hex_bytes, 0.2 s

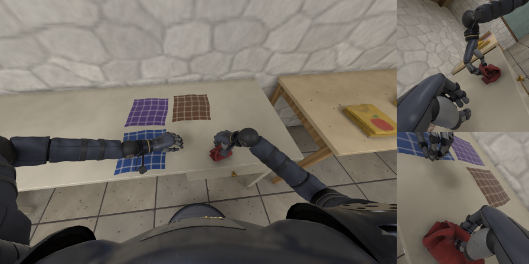R 113 611 328, 3 100 -4, -63 5 78, 7, tips 16 37 124, 21 60 126, 4 59 125, -13 54 122, -27 54 109. L -96 580 311, 48 85 22, -77 53 -36, 8, tips 15 -35 124, 21 -58 125, 4 -59 126, -12 -59 122, -28 -61 109. Base. Head -5 55. Camera 1454, 0 82 57, 100 0 0

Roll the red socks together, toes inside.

80680A7F9760816803FFF8017CB8157FF80E8037FD80C7FD7FD81780A7FF81A800800800800800800800E8E800800800800800800800800800800800800800800800800800800800800
